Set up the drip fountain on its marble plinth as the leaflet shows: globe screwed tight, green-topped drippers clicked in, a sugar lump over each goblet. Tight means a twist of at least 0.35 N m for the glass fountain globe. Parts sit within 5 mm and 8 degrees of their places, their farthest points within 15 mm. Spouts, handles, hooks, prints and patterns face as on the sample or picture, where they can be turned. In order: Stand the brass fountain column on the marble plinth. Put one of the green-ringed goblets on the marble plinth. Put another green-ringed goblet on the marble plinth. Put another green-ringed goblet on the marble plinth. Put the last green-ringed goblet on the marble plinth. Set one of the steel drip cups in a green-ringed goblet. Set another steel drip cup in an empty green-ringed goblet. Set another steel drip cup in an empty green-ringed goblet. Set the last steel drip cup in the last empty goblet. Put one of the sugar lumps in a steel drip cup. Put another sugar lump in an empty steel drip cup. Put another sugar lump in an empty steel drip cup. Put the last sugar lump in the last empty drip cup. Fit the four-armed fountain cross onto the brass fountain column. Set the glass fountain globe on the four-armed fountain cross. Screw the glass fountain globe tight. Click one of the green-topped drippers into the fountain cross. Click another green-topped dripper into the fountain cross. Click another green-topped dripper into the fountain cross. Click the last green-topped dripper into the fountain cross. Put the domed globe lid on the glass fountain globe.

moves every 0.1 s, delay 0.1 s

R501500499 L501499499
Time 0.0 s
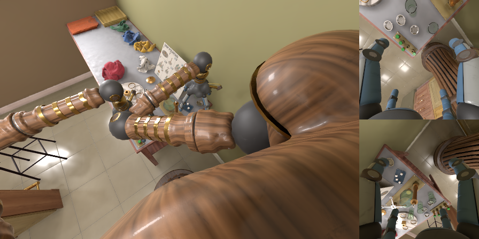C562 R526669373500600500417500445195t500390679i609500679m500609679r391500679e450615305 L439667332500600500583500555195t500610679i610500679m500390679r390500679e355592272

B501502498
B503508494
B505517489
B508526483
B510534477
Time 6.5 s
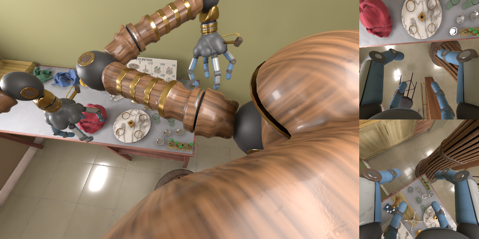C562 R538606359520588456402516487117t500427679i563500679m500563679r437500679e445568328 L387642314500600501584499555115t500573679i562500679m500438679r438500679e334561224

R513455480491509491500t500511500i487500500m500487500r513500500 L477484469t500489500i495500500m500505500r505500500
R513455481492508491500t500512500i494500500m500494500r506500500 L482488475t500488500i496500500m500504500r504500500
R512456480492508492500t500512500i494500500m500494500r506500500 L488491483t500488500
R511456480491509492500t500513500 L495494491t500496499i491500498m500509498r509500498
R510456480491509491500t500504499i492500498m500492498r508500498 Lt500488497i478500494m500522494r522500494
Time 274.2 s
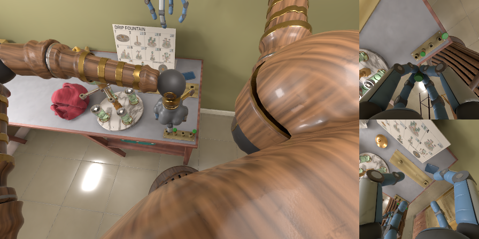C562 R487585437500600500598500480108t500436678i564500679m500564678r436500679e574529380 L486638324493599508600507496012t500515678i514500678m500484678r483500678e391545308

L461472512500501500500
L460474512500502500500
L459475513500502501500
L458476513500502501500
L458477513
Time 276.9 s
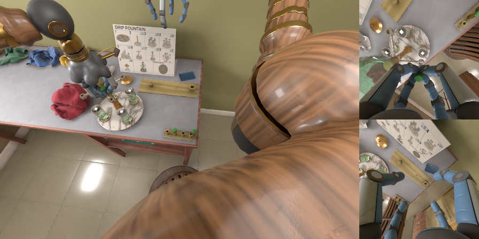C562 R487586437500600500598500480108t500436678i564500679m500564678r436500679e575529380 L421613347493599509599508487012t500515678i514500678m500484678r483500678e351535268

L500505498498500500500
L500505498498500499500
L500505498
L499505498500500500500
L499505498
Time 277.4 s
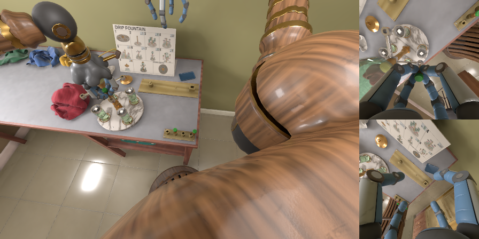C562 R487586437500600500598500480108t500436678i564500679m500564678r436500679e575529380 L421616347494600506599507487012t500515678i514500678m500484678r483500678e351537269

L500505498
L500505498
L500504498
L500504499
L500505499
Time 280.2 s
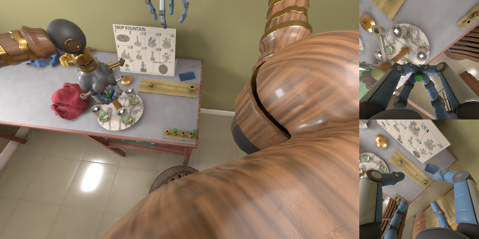C562 R487586437500600500598500480108t500436678i564500679m500564678r436500679e575529380 L421624347494600506599507487016t500517678i516500679m500482679r480500679e351541271

Lt500502499i502500499m500498499r499500499
Lt500506500i508500500m500494500r494500500
L500499499t500509500i512500500m500490500r490500500
Lt500507501i509500501m500492501r492500501
Lm500496501r497500501
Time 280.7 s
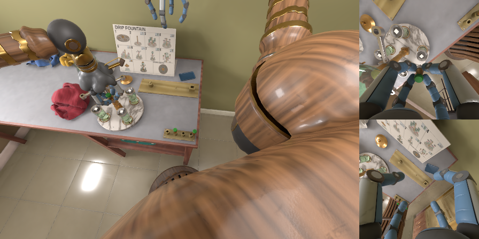C562 R487586437500600500598500480108t500436678i564500679m500564678r436500679e575529380 L421625347494600506599507487033t500526678i526500678m500474678r473500678e351541271

Lt500501501m500499501
hold
L499497498
L499488498
L500478498
L502470498500498500500
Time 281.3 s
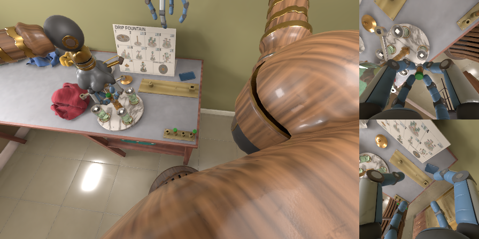C562 R487586437500600500598500480108t500436678i564500679m500564678r436500679e575529380 L421620347494600506599507487035t500527679i527500679m500473679r473500679e352539270

L505468497500497499500
L516477494500495498500
L528490490500492498500
L539503487499489498500
L545512485499487497500
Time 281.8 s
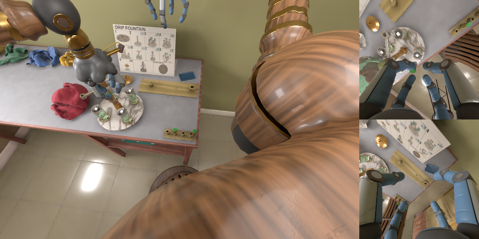C562 R487585437500600500598500480108t500436678i564500679m500564678r436500679e575529380 L433611344496600505600504500035t500527679i527500679m500473679r473500679e356533274

L547517484500486496500
L546519484500485496500
L545521484499484496500
L544523484498484496500
L544523485499484495500
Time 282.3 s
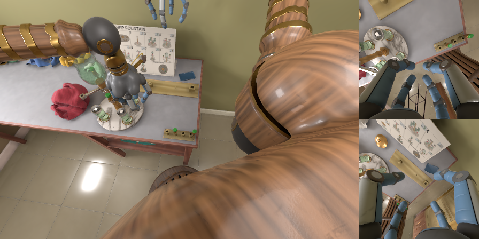C562 R487586437500600500598500480108t500436678i564500679m500564678r436500679e574529380 L458622336501600503596499529035t500527679i527500679m500473679r473500679e366537288

L544524486499484495500
L543526485498484496500
L542527485498485496500
L540528485499486496500
L537530487499486497500
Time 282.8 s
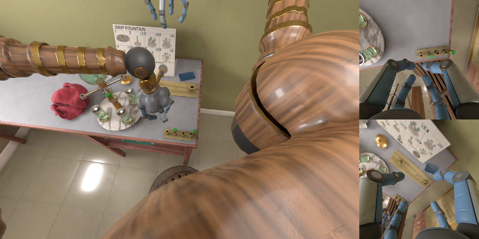C562 R487586437500600500598500480108t500436678i564500679m500564678r436500679e574529380 L482637328507600501583494556035t500527679i527500679m500473679r473500679e379546301

L532532489498487497500
L524531491499490497500
L514524493500493498500
L506516496500496499500
L501508498500498499500
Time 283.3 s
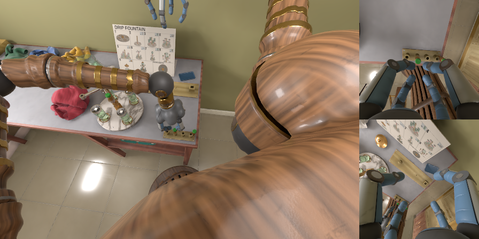C562 R487586437500600500598500480108t500436678i564500679m500564678r436500679e574529380 L494652325510599500572493569035t500527679i527500679m500473679r473500679e388556308

hold
hold
hold
hold
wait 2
L500510498
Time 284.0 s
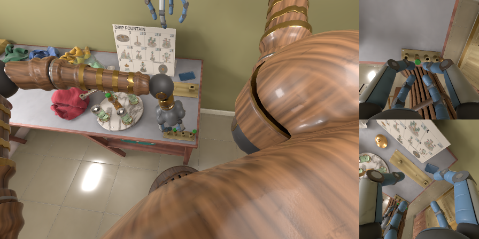C562 R487586437500600500598500480108t500436678i564500679m500564678r436500679e574529380 L494653325511599500571492570035t500527679i527500679m500473679r473500679e387557308

L501521498
L501528499500501500500
L501529500
L500528498
L499524498
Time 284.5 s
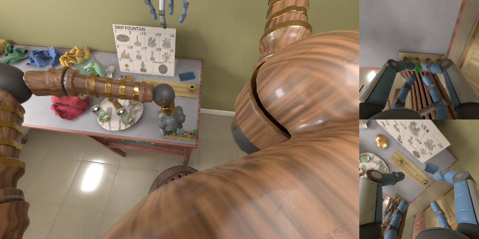C562 R487586437500600500598500480108t500436678i564500679m500564678r436500679e574529380 L494667325511599499572493569035t500527679i527500679m500473679r473500679e389566309

L500518498
L500512498
L500506499
hold
hold
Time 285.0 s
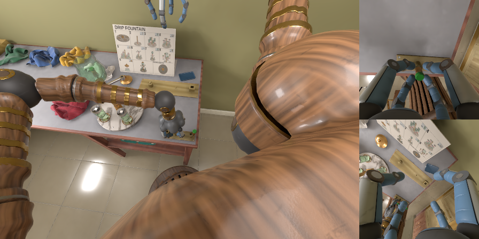C562 R487586437500600500598500480108t500436678i564500679m500564678r436500679e574529380 L494674325511599500572492569035t500527679i527500679m500473679r473500679e390570309

hold
Lt500495500i496500500m500505500r505500500
hold
Lt500495500i495500500m500505500r506500500
Lt500495500i495500500m500506500r506500500
Lt500495500i495500500m500505500r506500500
Lt500495500i495500500m500506500r506500500
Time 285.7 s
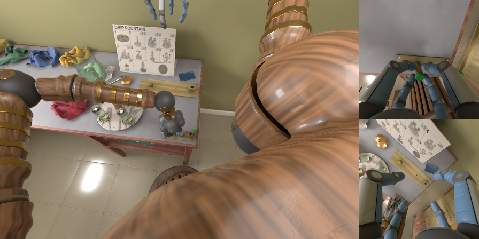C562 R487586437500600500598500480108t500436678i564500679m500564678r436500679e574529380 L494674325511599500572492569022t500520679i522500679m500479679r479500679e390570309

Lt500495500i495500500m500506500r506500500
Lt500499500i495500500m500501500
Lt500498499i498500499m500503498r504500498
L500499498t500487492i483500489m500519488r519500488
L500493498t500476484i468500477m500534476r534500475
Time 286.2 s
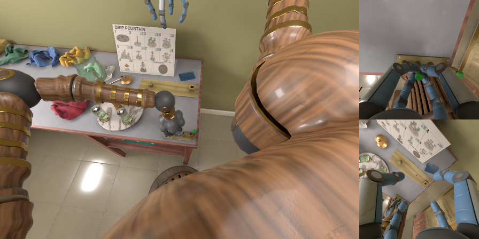C562 R487586437500600500598500480108t500436678i564500679m500564678r436500679e574529380 L494673325511599500572492569016t500518680i518500680m500482680r483500680e390570309

L500484499t500470478i459500467m499543466r542500465
L499474499500499500500t500471480r541500467
L497467498i460500469m499541468
L487462497500497500500t500474482i463500472m499539471r538501471
L476459495500495500500i462500471m499540470r539501470
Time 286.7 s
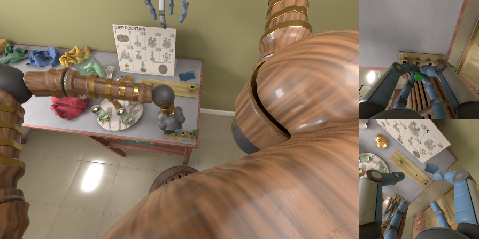C562 R487586437500600500598500480108t500436678i564500679m500564678r436500679e574529380 L493661324511599500571492570012t500515678i517500678m501484678r485499678e386560307

L468461494500494500500t500472481i460500469m499541468r540501468
L462465494500494500500e466481473
L458469495499493500500i460499469
L455472495499493500500
L454474496499493501500
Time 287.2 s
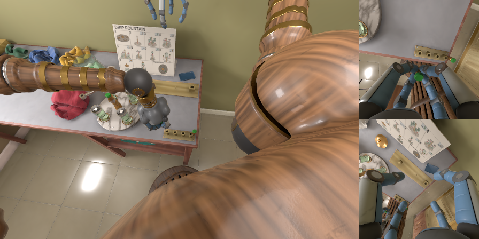C562 R487585437500600500598500480108t500436678i564500679m500564678r436500679e574529380 L474641323511599502561492578012t500515678i517500678m501484678r485499678e366548291

L454476497499492501500
L453477499500492500500
L452479500500492500500
L452480501500492501500
L452480502500492501500
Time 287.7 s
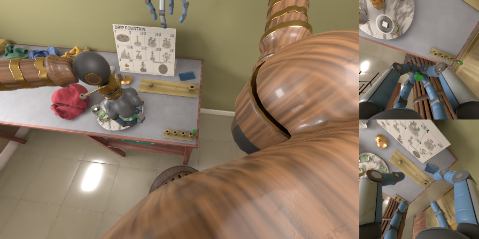C562 R487585437500600500598500480108t500436678i564500679m500564678r436500679e575529380 L448629322511599503549492587012t500515678i517500678m501484678r485499678e350539268

L451481504500492501500
L452481505500492500500t500474483i463499472m498539471r538502471
L452482507499492500500t500473482i462499471m498540470r539502470
L452482510500492501500t500474482i463499472m498539471r538502471
L453483512500493501500i462499471m498540470r539501470
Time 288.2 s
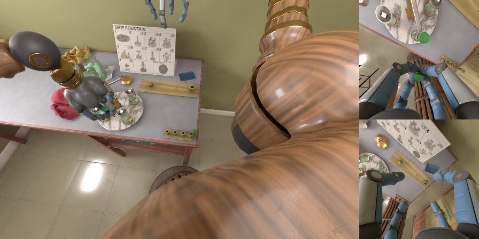C562 R487585437500600500598500480108t500436678i564500679m500564678r436500679e575529380 L421618327510599504535492593012t500515678i517500678m501484678r485500678e341535247

L454483515500493500500t500472481i460499469m498541468r540501468
L455484519500492500500
L457485522500492501500
L459487527500493501500
L463490530501494500500
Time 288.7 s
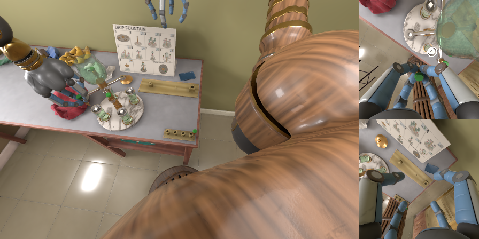C562 R487585437500600500598500480108t500436678i564500679m500564678r436500679e575529381 L396610338509599506521493597012t500515678i517500678m501484678r485500678e340533242

L471497531501494500500
L479505528501495501500
L489511519501497501500
L497513509501498501500
L500508501
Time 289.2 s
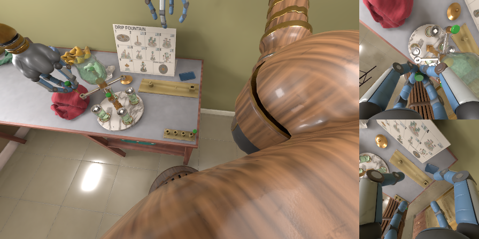C562 R487586437500600500598500480108t500436678i564500679m500564678r436500679e575529380 L384611352510599506513492599012t500515678i517500678m501484678r485500678e342537248

hold
hold
hold
hold
hold
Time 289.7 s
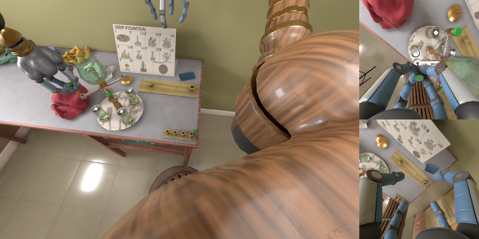C562 R487585437500600500598500480108t500436678i564500679m500564678r436500679e575529380 L384613352509599507512492599012t500515678i517500678m501484678r485500678e341537249

hold
hold
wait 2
L500501499499500501500
L500503499498500502500
L501504499498500503500
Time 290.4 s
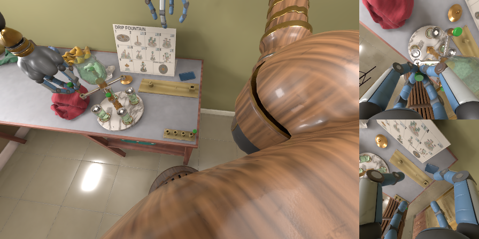C562 R487585437500600500598500480108t500436678i564500679m500564678r436500679e575529380 L384613352508599506513493599012t500515678i517500678m501484678r485500678e342536250

L501505498
L500505498499500501500
L499504498
L500504498
L500505498t501472480i460498468r540502468
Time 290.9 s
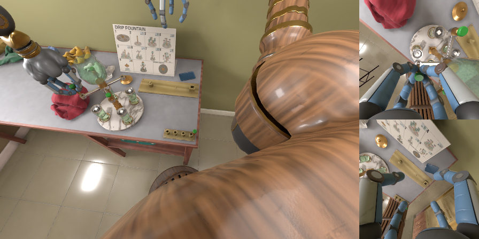C562 R487585437500600500598500480108t500436678i564500679m500564678r436500679e575529380 L384616352505600504513495599012t500515678i517500678m501484678r485500678e343537251

L500505499
L500505499
L500505498
L500505498
L500505498
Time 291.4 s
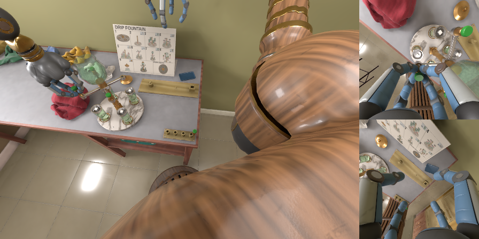C562 R487585437500600500598500480108t500436678i564500679m500564678r436500679e575529380 L384619352505600504513495599012t500515678i517500678m500484678r485500678e342538252

L501505499
L501504499
L501504499
L501505499
L501505499
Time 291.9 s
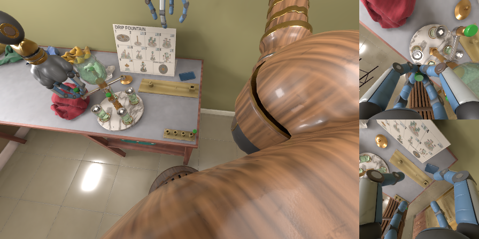C562 R487585437500600500598500480108t500436678i564500679m500564678r436500679e575529380 L384622352505600504513495599012t500515678i517500678m500484678r485500678e342540252

L500504499
L500505499
L500505498
L501507498
L501509499
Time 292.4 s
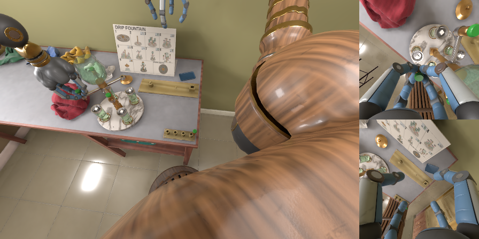C562 R487585437500600500598500480108t500436678i564500679m500564678r436500679e575529381 L384624353505600504513495599012t500515678i517500678m500484678r485500678e342541253

L502510500
L501500500i461500469m499542467r540501467
L502499500
hold
hold
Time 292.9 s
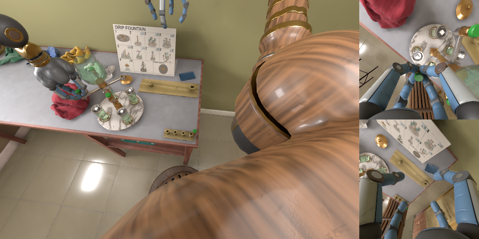C562 R487586437500600500598500480108t500436678i564500679m500564678r436500679e575529380 L384624353505600504513495599012t500515678i517500678m501483678r485499678e342541253

hold
hold
hold
L500499499
hold
hold
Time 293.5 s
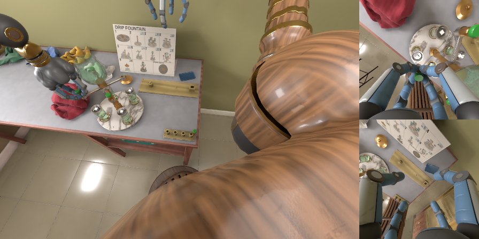C562 R487585437500600500598500480108t500436678i564500679m500564678r436500679e575529380 L384624353505600504513496599012t500515678i517500678m501484678r485499678e342541253

hold
L501500498t500480487i471500480m499531479r530501479
Lt500494497i491500495m500510495r510500495
Lt500501500i501500500m500499500r499500500
Lt500501500i501500500r499500500
Lt500501499i501500499m500499499r498500499
Lt500502499i501500499m500498499r498500499
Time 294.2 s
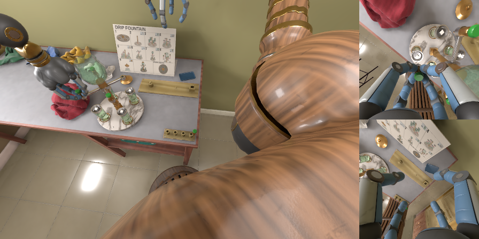C562 R487585437500600500598500480108t500436678i564500679m500564678r436500679e575529380 L384624352505600504513495599016t500517678i519500679m501481679r483499679e342541253

Lt500506500i506500500m500494500r492500500
Lt500511500i510500500m499490500r489500500
Lt500508501i510500501m499492501r491500501
Li504500501m499496501
L500498498
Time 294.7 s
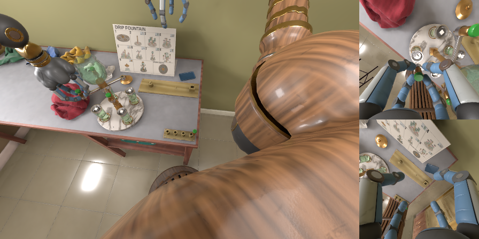C562 R487585437500600500598500480108t500436678i564500679m500564678r436500679e575529380 L384625352505600504513495599035t500527678i528500678m500473679r473499678e342541253

L500490498r500501500
L500479498
L500466498
L502455497
L505451494499499501500
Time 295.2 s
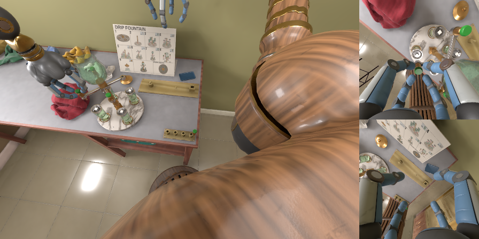C562 R488585437500600500598500480108t500436678i564500679m500564678r436500679e575529380 L385613352505600504513495599035t500528679i528500679m500473679r473500679e343533251

L510452490
L519459483499500501500
L528469476499501501500e502492498
L536484473e499505502
L541497473498500500500e500505505
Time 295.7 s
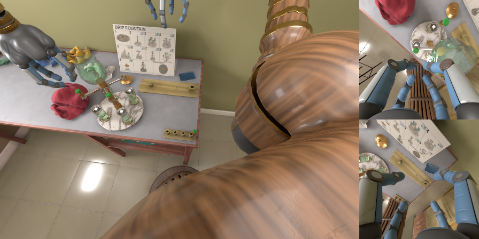C562 R487585437500600500598500480108t500436678i564500679m500564678r436500679e575529380 L395592344503600503513496599035t500528679i528500679m500473679r473500679e345524248

L544506474498500501500e504500510
L545511477
L546514480499500501500
L546517481498500501500
L546519483
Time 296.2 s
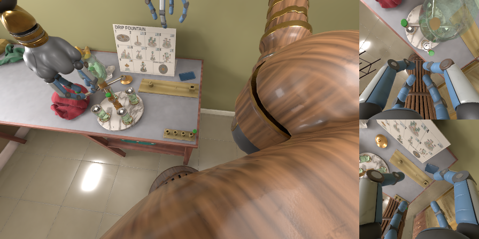C562 R487585437500600500598500480108t500436678i564500679m500564678r436500679e575529380 L419597332500600501513499599035t500528679i528500679m500473679r473500679e349522255

L545520485499500500500e510516532
L545520487499501500500e510527537
L545520488499501500500e516520538
L545521489499500501500e522510538
L546521490499500501500
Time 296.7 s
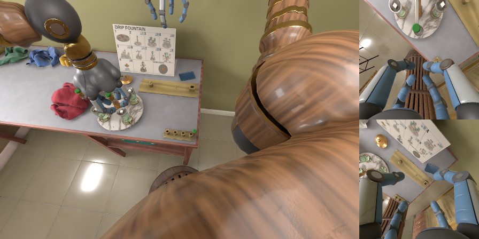C562 R487585437500600500598500480108t500436678i564500679m500564678r436500679e575529380 L444608325498600499513501599035t500528679i528500679m500473679r473500679e358528275

L547520492499500501500
L546520493
L546521494499500500500
L545521495499501500500
L546521496500501501500
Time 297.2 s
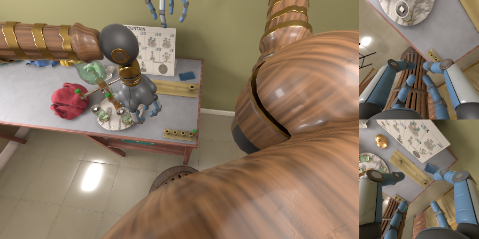C562 R487585437500600500598500480108t500436678i564500679m500564678r436500679e574528380 L470620321496600497513504599035t500528679i528500679m500473679r473500679e377532296

L546521497500500501500
L546521498
L546521498499500500500
L545521499
L545522501500500500500
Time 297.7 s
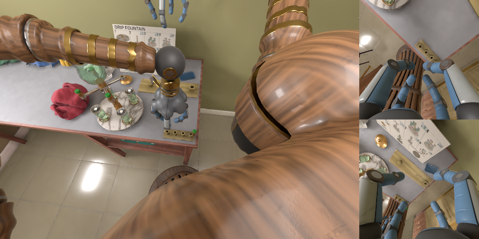C562 R487585437500600500598500480108t500436678i564500679m500564678r436500679e574528380 L495632321493600494513506599035t500528679i528500679m500473679r473500679e402539313

L544524501500500501500
L543525501
L537526501500501500500
L529526501
L517522500
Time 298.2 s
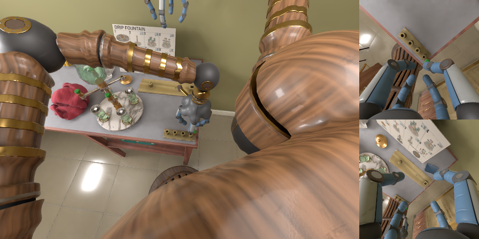C562 R487585437500600500598500480108t500436678i564500679m500564678r436500679e573528380 L518647322491599493514508599035t500528679i528500679m500473679r473500679e425550321

L507515500
L502507499
L500501499
L500499499500500500500
hold
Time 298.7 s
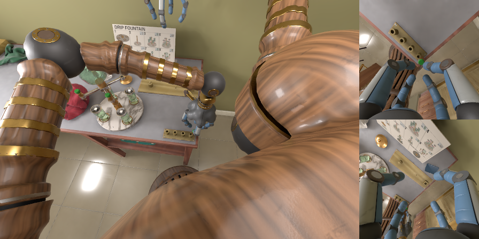C562 R487585437500600500598500480108t500436678i564500679m500564678r436500679e574528380 L521653322491599493514508599035t500528679i528500679m500473679r473500679e428552322

hold
hold
hold
L499510498
L499521499
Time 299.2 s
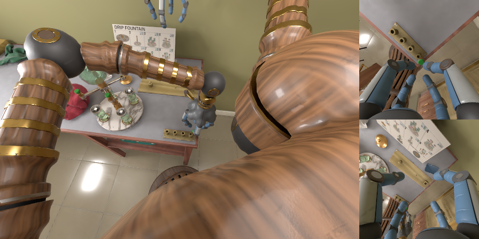C562 R487585437500600500598500480108t500436678i564500679m500564678r436500679e574528380 L521654322491599493514508599035t500528679i528500679m500473679r473500679e428553322

L500528499
L500530499501500500500
L500528498
L500524498
L499518499
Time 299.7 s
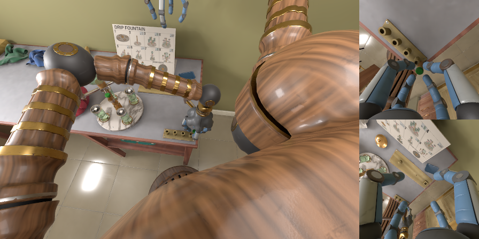C562 R487585437500600500598500480108t500436678i564500679m500564678r436500679e573528380 L521670323491599494514508599035t500528679i528500679m500473679r473500679e431562322

L499512498
L500506499
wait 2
L499499498
Lt500497500i497500500m500504500r502500500
Lt500495500i495500500m500506500r505500500
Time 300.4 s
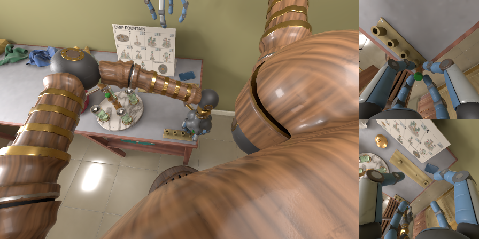C562 R487585437500600500598500480108t500436678i564500679m500564678r436500679e573528380 L521673323491599494514507599035t500527679i528500679m500473679r473500679e431565322

Li495500500
Lt500495500i495500500m500506499r505500500
Lt500495500i495500500m500506499r505500500
Lt500495500i495500500m500506500r505500500
Lt500495500i494500500m500505500r505500500
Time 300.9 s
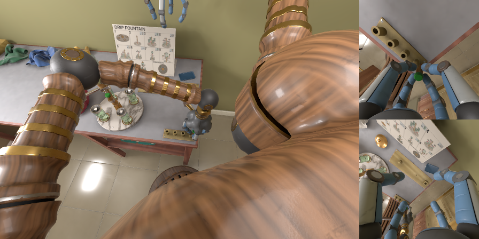C562 R487585437500600500598500480108t500436678i564500679m500564678r436500679e573528380 L521673323491599494514507599019t500520679i521500679m500481679r479500679e431565322

Lt500495500i494500500m500505500r505500500
Lt500500499i494500500m500500499r501500500
Lt500494496i492500495m500510494r509500495
L500499499t500482489i476500484m500526483r525500484
L500492499t500473483i464500472m500539472r538500472
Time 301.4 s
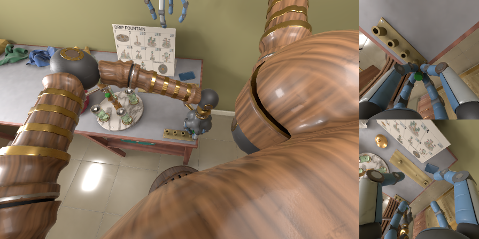C562 R487585437500600500598500480108t500436678i564500679m500564678r436500679e573528380 L521673323491599494514507599015t500518679i516500679m500483679r482500679e431565322

L499483498t500478487i470500479m500532479r531500479
L498474499
L496467501
L487464507t500478486i470500478m500532478r532500478e483483497
L476463514t500477485i468500476m500534476r533500476
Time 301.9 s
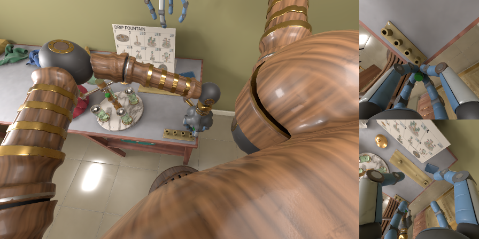C562 R487585437500600500598500480108t500436678i564500679m500564678r436500679e573528380 L520661323491599494514507599012t500516678i515500678m500484678r483500679e426556322

L468466519t500474483i464500473m500537473r537500473
L464469521t500472480i461500469m500541468r540500468
L462471522t500471480r541500468
L461473522
L461474523
